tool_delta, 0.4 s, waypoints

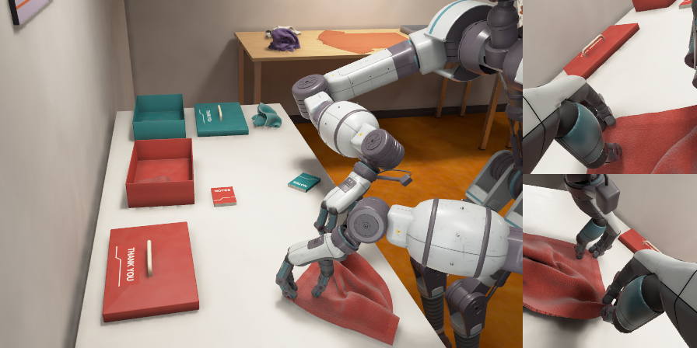R 207 722 1022, -6 100 -3, -89 -7 -45, 0, tips 23 49 152, 30 71 154, 6 68 153. L 116 766 872, -3 100 0, 99 3 -11, 32, tips 21 -31 153, 29 -83 155, 6 -83 154. Base. Camera 789, 1 47 88, 100 -2 0

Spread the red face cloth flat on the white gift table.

R500500500t500511496i500491497m500498499 L500503501500500500473t502482496i500513497m500506498 B500500500
